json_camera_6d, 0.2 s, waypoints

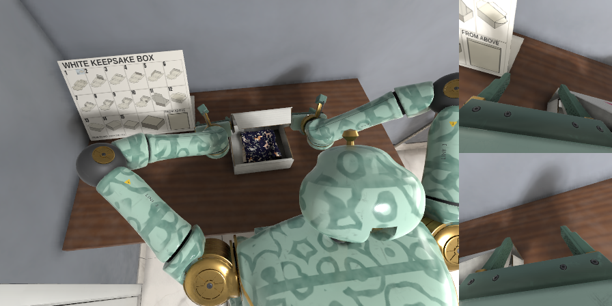R 255 -154 857, -8 -47 88, 100 -6 6, 96. L -62 -112 843, -10 -39 91, 98 -18 3, 96. Base. Camera 764, -2 -50 -87
{"right": {"position": [0.255, -0.154, 0.857], "rotation": [-0.027, -0.878, -0.478, 0.997, -0.061, 0.056], "gripper": 0.096}, "left": {"position": [-0.062, -0.112, 0.843], "rotation": [-0.152, -0.902, -0.403, 0.984, -0.178, 0.028], "gripper": 0.096}, "base": [0.000, 0.000, 0.000]}

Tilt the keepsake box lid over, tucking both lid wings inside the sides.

{"right": {"position": [0.251, -0.152, 0.856], "rotation": [-0.037, -0.870, -0.492, 0.996, -0.072, 0.052], "gripper": 0.098}, "left": {"position": [-0.057, -0.111, 0.843], "rotation": [-0.136, -0.900, -0.415, 0.987, -0.160, 0.023], "gripper": 0.098}, "base": [0.000, 0.000, 0.000]}
